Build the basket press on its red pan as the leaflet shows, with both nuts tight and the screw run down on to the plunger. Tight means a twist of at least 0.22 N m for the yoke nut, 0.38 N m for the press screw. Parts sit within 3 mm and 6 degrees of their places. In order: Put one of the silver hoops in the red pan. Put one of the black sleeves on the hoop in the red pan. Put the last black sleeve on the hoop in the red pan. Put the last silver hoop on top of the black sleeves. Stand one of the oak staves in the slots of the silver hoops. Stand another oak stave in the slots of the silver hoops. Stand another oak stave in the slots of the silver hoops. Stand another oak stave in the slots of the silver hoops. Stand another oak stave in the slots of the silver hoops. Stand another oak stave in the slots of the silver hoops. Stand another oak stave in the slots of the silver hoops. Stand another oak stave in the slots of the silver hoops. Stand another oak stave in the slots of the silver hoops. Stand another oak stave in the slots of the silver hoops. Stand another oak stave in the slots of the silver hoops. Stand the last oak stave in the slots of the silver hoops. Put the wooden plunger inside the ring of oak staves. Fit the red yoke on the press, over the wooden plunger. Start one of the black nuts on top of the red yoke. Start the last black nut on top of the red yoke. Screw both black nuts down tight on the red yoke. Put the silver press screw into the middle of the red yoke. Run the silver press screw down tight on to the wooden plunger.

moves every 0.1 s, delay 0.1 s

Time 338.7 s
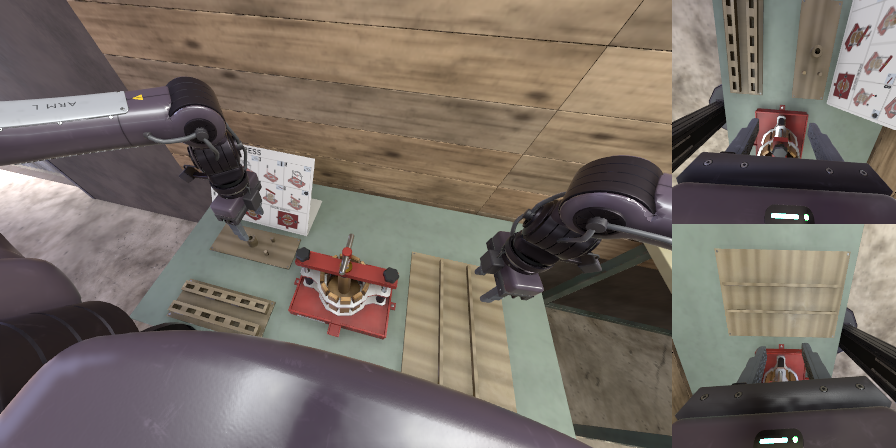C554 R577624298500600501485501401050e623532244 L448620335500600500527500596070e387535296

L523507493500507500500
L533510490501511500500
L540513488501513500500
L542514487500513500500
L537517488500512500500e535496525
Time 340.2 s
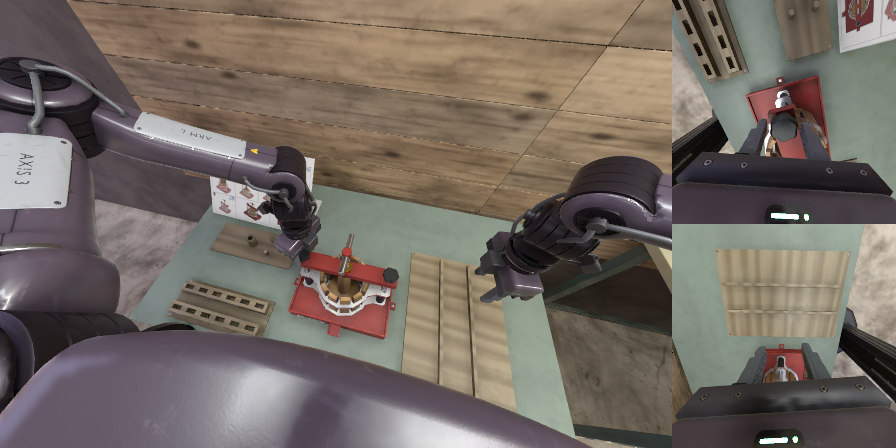C554 R577624298500600501485501401050e623532244 L477644327500600500557500582048e413538318

L500500499500500500492
hold
hold
hold
hold
L499501499500500500492
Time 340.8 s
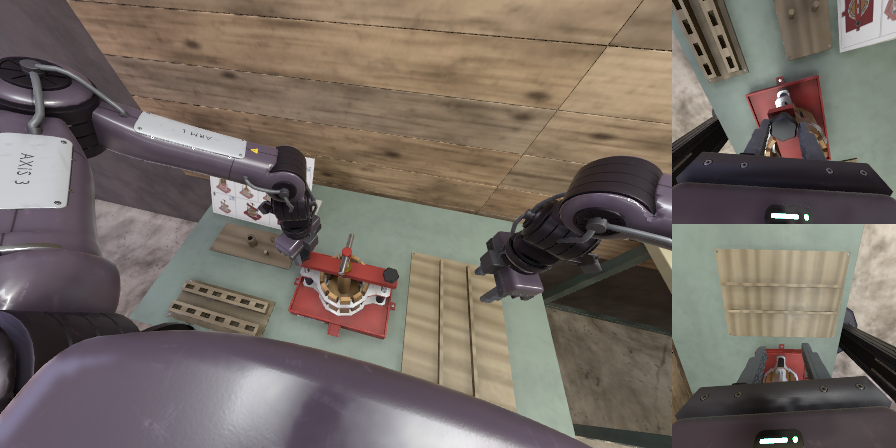C554 R577624298500600501485501401050e623532244 L477644327500600500557500582040e414538318

hold
hold
hold
L499501500500503500492
L499501500500506500500
L500501500501508500500e498503500
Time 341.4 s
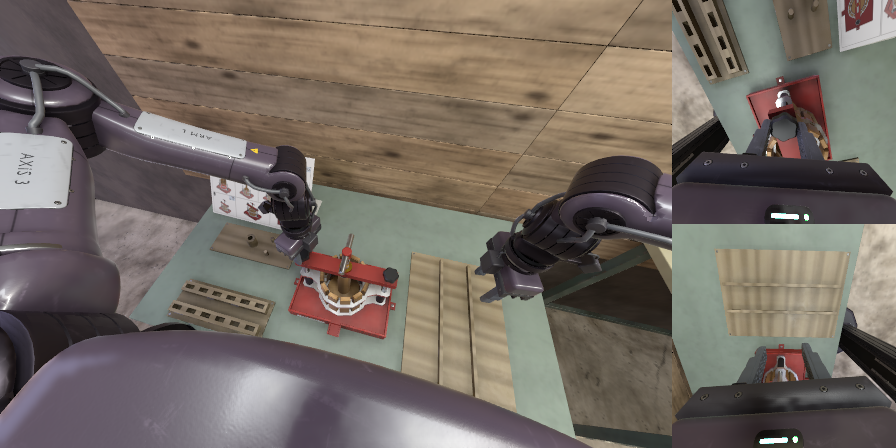C554 R577624298500600501485501401050e623532244 L477644327500600500559500581037e414538318

L500501500501510500500
L500501499500511500500
L500501500500511499500
L500501500500510500500
L499501500500508500500
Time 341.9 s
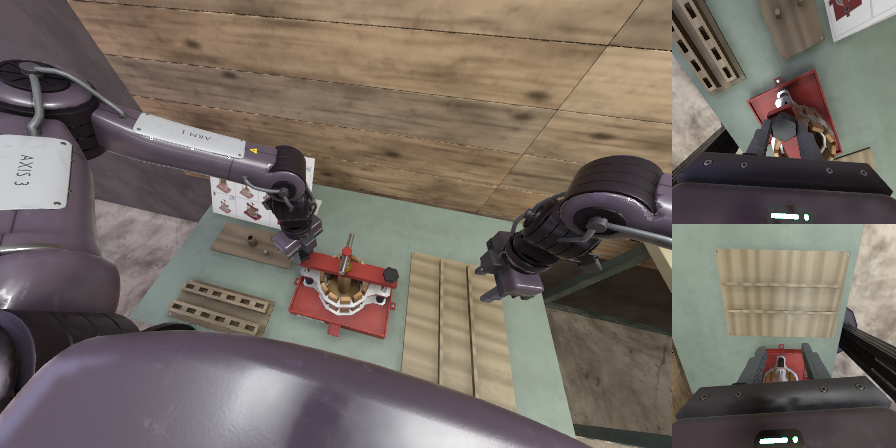C554 R577624298500600501485501401050e623532244 L477644327500600500571500570036e413539318

L500501500500507500500
L500501500500506500500
L500501500501504500500
hold
hold
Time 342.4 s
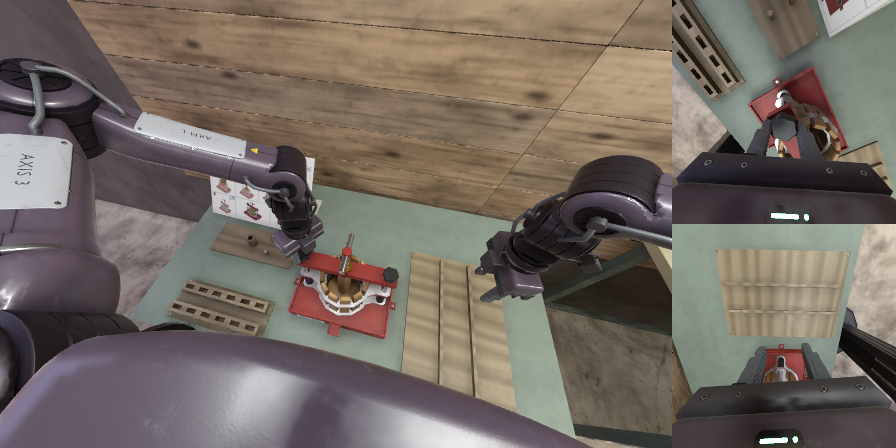C554 R577624298500600501485501401050e623532245 L477644327500600500576500565036e414538318

L500501500500502500520
hold
hold
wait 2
L499500499
hold
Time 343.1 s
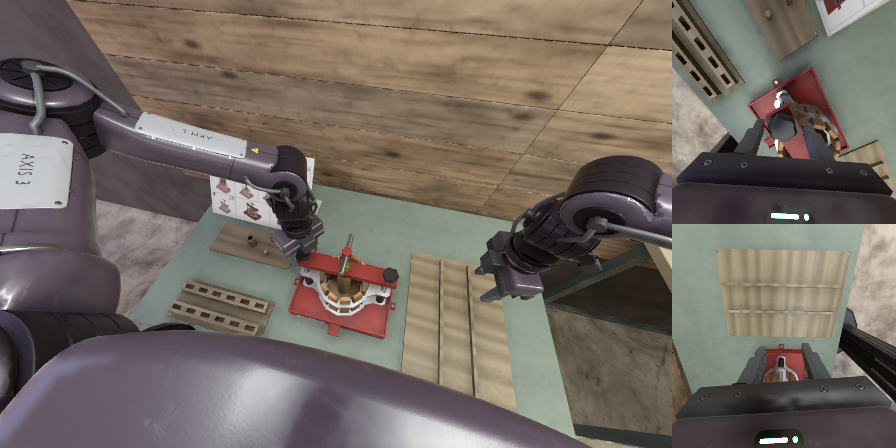C554 R577624298500600500485500401050e623532244 L477644327500600500577500564056e414538318

L499494498
L499486499
L498475499
L494467500500498499500
L482467504500493500500
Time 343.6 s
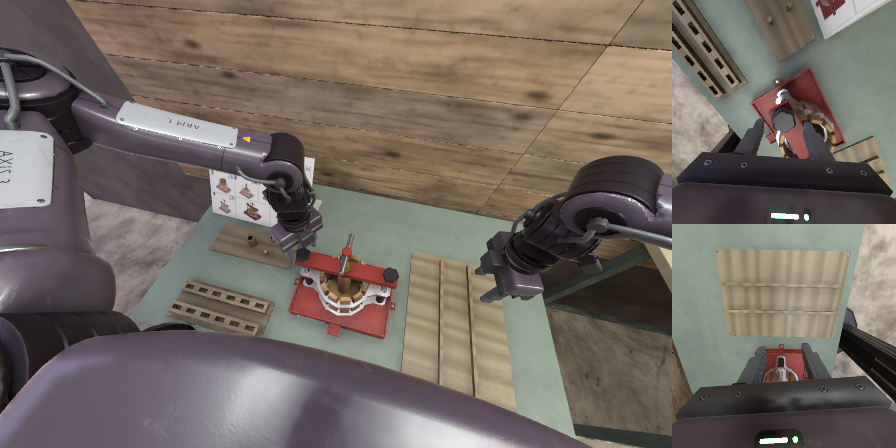C554 R577624298500600501485501401050e623532244 L476635327500600500577500564056e412535316

L470472507500489500500
L461479509500486500500
L459486510500484500500
L464492509500486500500e478501480
L471495507500489500500
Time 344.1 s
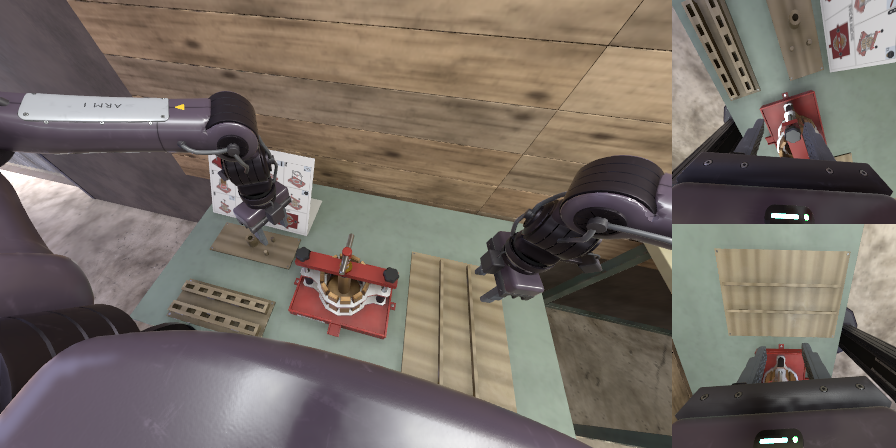C554 R577624298500600501485501401050e623532244 L459622332501600500559499580056e396533304

L481496505500492501500
L489497502500496501500
L495499500500498500500
hold
hold
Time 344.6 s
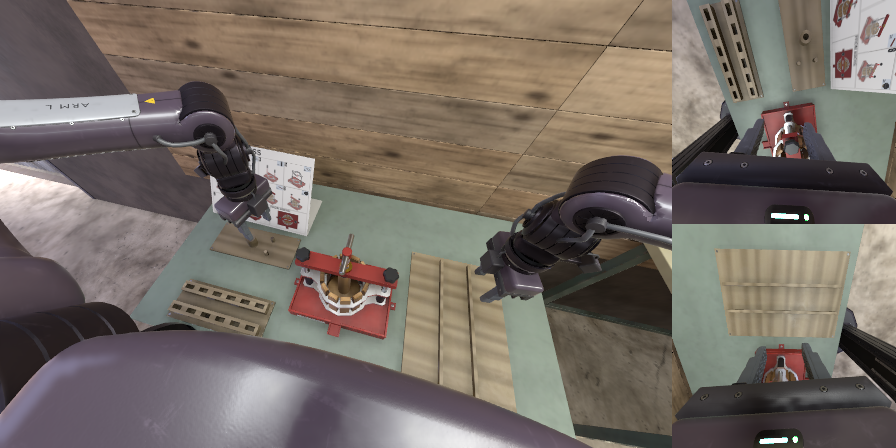C554 R577624298500600500485500401050e623532244 L451621334500600500551500586056e389535298

hold
hold
hold
hold
hold
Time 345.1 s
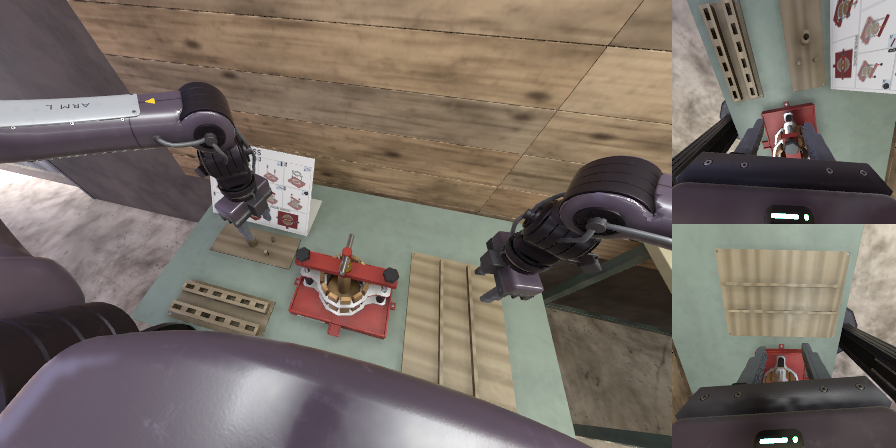C554 R577624298500600501485501401050e623532244 L451621334500600500551500586056e389535298

hold
hold
hold
hold
hold
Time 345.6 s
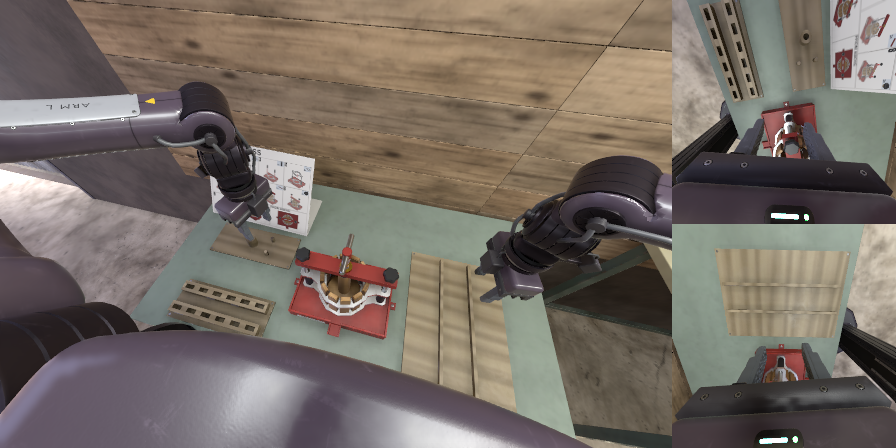C554 R577624298500600501485501401050e623532244 L451621334500600500551500586056e389535298

done
